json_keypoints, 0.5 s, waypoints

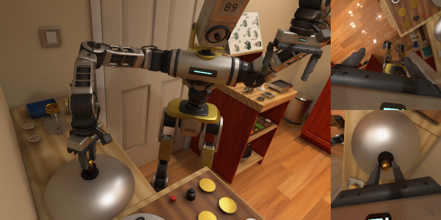R 537 -325 121, 0 0 -100, 99 -16 0, 33. L 335 226 431, 0 0 -100, 0 -100 0, 110. Base. Camera 1012 -55 656, -84 -8 -53, -16 98 10
{"right": {"points": [536.4, -324.6, 241.5, 510.5, -320.5, 121.4, 563.0, -329.2, 121.5]}, "left": {"points": [334.6, 225.8, 550.8, 334.8, 160.9, 430.7, 334.6, 290.9, 430.8]}, "base": [0.0, 0.0, 0.000]}

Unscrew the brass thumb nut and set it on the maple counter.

{"right": {"points": [536.6, -324.7, 242.4, 529.5, -318.1, 122.4, 544.1, -332.1, 122.4]}, "left": {"points": [334.9, 225.5, 551.0, 335.1, 160.5, 431.0, 334.9, 290.5, 431.1]}, "base": [-0.2, -0.1, 0.000]}
